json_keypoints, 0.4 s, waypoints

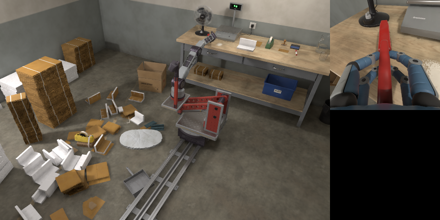R 275 -888 903, 40 -76 -51, -90 -44 -5, 15, tips 17 -16 146, 18 15 146, -18 4 145, -18 -5 146. Base. Camera -767 2172 2169, 39 -69 -61, -87 -49 0
{"arm": {"points": [227.2, -796.9, 963.6, 290.9, -880.8, 903.5, 259.5, -896.1, 901.7], "thumb": [16.7, -16.1, 145.8], "index": [18.4, 14.9, 145.6], "middle": [-18.4, 3.8, 145.4], "ring": [-18.4, -5.3, 145.6]}, "base": [0.0, 0.0, 0.000]}

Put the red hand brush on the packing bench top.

{"arm": {"points": [227.7, -796.3, 957.0, 284.2, -884.1, 897.1, 266.2, -892.7, 896.1], "thumb": [18.0, 13.9, 129.7], "index": [26.4, -27.1, 116.6], "middle": [-18.4, -33.4, 115.3], "ring": [-18.4, 32.3, 116.3]}, "base": [0.1, 0.2, 0.000]}
